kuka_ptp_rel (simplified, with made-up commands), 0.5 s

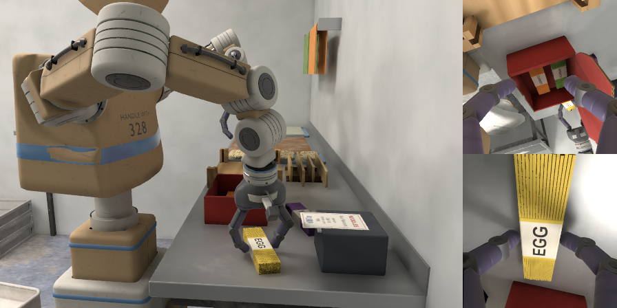R joints 115 43 -121 102 -58 20 -46, 414 -260 22, 0 27 -96, -96 -26 -7, 41, tips 0 -29 146, 0 29 147. L joints 124 50 -91 130 -65 24 -10, 336 162 173, 11 -45 -89, 96 -17 20, 51, tips 0 34 146, 0 -33 146. Torso joints 390. Base. Camera 441 -949 343, -12 97 -21, 99 12 0

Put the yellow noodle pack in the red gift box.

R: PTP_REL {A1 1.38, A2 0.10, A3 0.52, A4 0.32, A5 -1.14, A6 1.07, A7 0.36}
R: GRIP(20.6)
R: SET_thumb({thumb_x 0.0, thumb_y 10.1, thumb_z -2.8})
R: SET_index({index_x 0.0, index_y -16.1, index_z -4.8})
L: GRIP(51.3)
